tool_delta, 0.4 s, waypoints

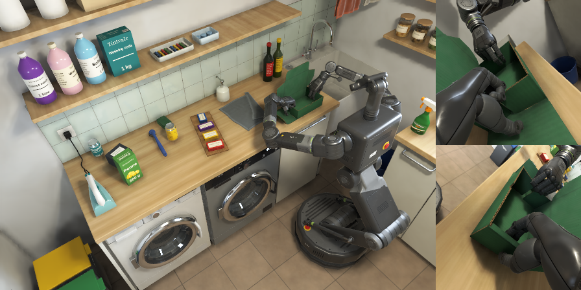R 556 1363 1735, -4 99 12, -82 3 -57, 15, tips 16 31 124, 23 61 124, 6 61 124, -11 43 54, -23 42 51. L 382 1365 1612, 29 95 15, -79 32 -53, 20, tips 15 -7 125, 21 -43 63, 5 -40 64, -9 -37 60, -22 -38 55. Base. Camera 1401, -5 72 70, 100 8 0

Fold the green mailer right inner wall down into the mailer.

R503503513488504500546t499477501i501524501m500523502r500499516l501497505 L500501504499500500501t500501500i500501501m500501501r500500499l500500500 B500500500
